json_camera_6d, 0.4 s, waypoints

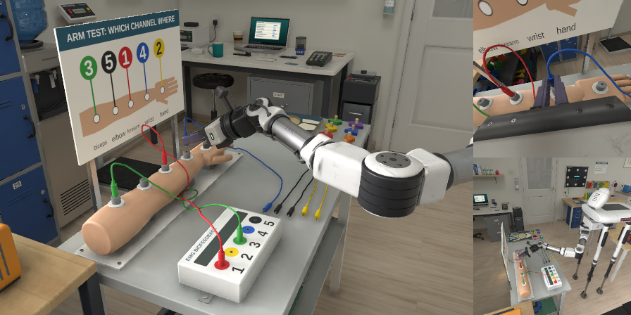R -123 -48 1051, -83 22 52, 41 -39 82, 10. Base. Camera 540, 0 -91 -42
{"arm": {"position": [-0.123, -0.048, 1.051], "rotation": [-0.382, -0.893, -0.237, 0.409, -0.394, 0.823], "gripper": 0.010}, "base": [0.000, 0.000, 0.000]}

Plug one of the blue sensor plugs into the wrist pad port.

{"arm": {"position": [-0.123, -0.036, 1.057], "rotation": [-0.366, -0.897, -0.247, 0.409, -0.394, 0.823], "gripper": 0.000}, "base": [0.000, 0.000, 0.000]}
